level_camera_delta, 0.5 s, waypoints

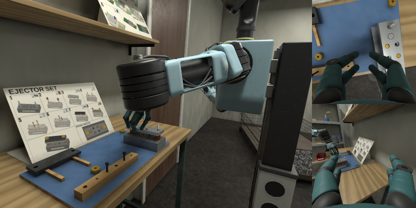R 109 68 1185, -82 7 -56, -56 -2 82, 112, tips 19 -66 131, 19 66 131, -19 66 131, -19 -66 131. L -73 238 692, -21 96 18, 63 -1 77, 22, tips 19 19 131, 19 -19 131, -19 -19 131, -19 19 131. Base. Camera 1226, 1 20 98, 100 -4 0

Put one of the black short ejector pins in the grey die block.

R500500500500500500500 L423525326500453501501t500500500i500500500m500500500r500500500 B500500500
